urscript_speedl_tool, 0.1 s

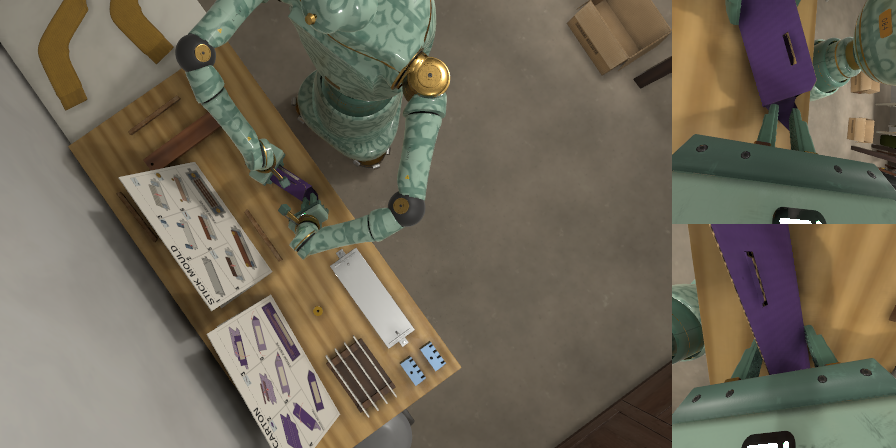R -177 1505 240, 9 99 -7, -54 -1 -84, 55. L -67 1482 152, 0 77 64, 81 -37 45, 17. Base. Camera 1528, 1 100 5, 100 -1 0

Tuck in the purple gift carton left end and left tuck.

speedl(in_tool([0.000, 0.000, 0.000, 0.00, 0.00, 0.00]), a=5) # right
rq_move(162) # right
speedl(in_tool([-0.002, 0.009, 0.000, 0.00, 0.00, 0.00]), a=5) # left
rq_move(215) # left
set_base([0.000, 0.000, 0.00])
